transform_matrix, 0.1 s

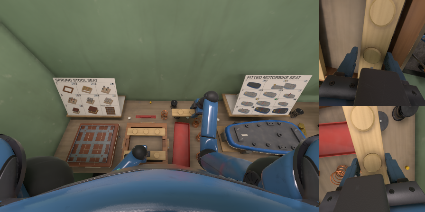R 511 -239 173, 12 20 -97, 99 -3 12, 58. L 242 102 58, 12 0 -99, -99 1 -12, 63. Base. Head 0 58. Camera 101 -1 914, 53 0 -85, 0 -100 0
right matrix: 0.005 0.993 0.122 0.511 0.979 -0.029 0.203 -0.239 0.205 0.118 -0.972 0.173; gripper: 0.058
left matrix: -0.012 -0.993 0.116 0.242 -1.000 0.012 0.004 0.102 -0.005 -0.116 -0.993 0.058; gripper: 0.063
base: 0.000 0.000 0.000
head: 0.001 1.012

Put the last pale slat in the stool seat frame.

right matrix: 0.004 0.993 0.122 0.491 0.979 -0.028 0.203 -0.204 0.205 0.118 -0.971 0.162; gripper: 0.049
left matrix: -0.012 -0.991 0.134 0.260 -1.000 0.010 -0.013 0.112 0.012 -0.134 -0.991 0.086; gripper: 0.073
